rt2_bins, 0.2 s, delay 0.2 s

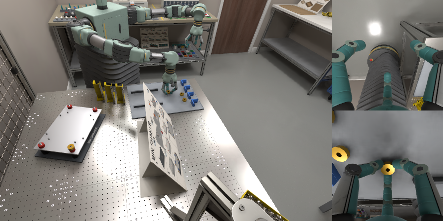R 556 8 25, 0 0 -100, -96 -29 0, 22, tips 0 -18 146, 16 9 146, -17 10 146. L 487 425 178, 0 1 -100, 97 -23 0, 94, tips 0 55 146, 47 -27 147, -47 -27 147. Base. Camera 1067 -810 767, -39 61 -69, 81 58 6

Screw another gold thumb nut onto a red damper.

0 128 121 164 128 128 134 243 128 128 128 128 128 128 128 128 128 128 128 128 128 128 128 88 128 128 128 128 128 128 128 128 128 128 128 128
